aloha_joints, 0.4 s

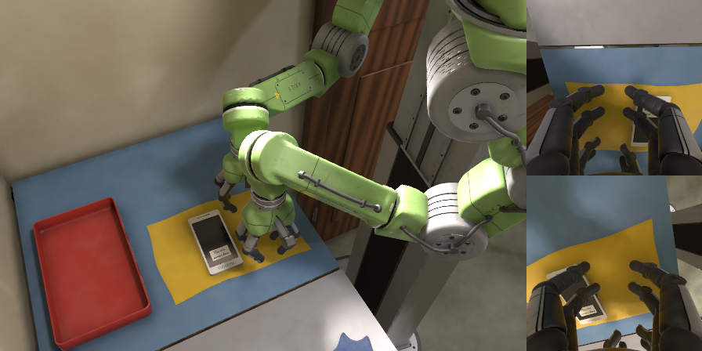R joints -34 -57 79 80 134 127 -1, 299 -52 45, 1 0 -100, -98 18 -1, 55, tips 18 -42 147, 18 30 147, -18 29 147, -18 -30 147. L joints -29 -48 60 99 122 145 -21, 293 79 59, 0 0 -100, 99 13 0, 28, tips 18 22 147, 18 -22 147, -18 -22 147, -18 22 147. Torso joints 816. Base. Camera 443 539 820, -19 -63 -75, -96 28 1
[-0.512, -0.838, 1.054, 1.726, 2.131, 2.528, -0.367, 0.22, 0.018, 0.022, 0.147, 0.018, -0.022, 0.147, -0.018, -0.022, 0.147, -0.018, 0.022, 0.147, -0.592, -0.994, 1.375, 1.403, 2.345, 2.223, -0.021, 0.44, 0.018, -0.042, 0.147, 0.018, 0.030, 0.147, -0.018, 0.029, 0.147, -0.018, -0.030, 0.147, 0.816, 0.000, 0.000, 0.000]

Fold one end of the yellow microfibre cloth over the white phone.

[-0.691, -0.802, 0.938, 1.787, 2.167, 2.488, -0.157, 0.22, 0.018, 0.022, 0.147, 0.018, -0.022, 0.147, -0.018, -0.022, 0.147, -0.018, 0.022, 0.147, -0.593, -1.123, 1.389, 1.480, 2.375, 2.175, -0.274, 0.25, 0.018, -0.023, 0.147, 0.018, 0.022, 0.147, -0.018, 0.022, 0.147, -0.018, -0.022, 0.147, 0.816, 0.000, 0.000, 0.000]
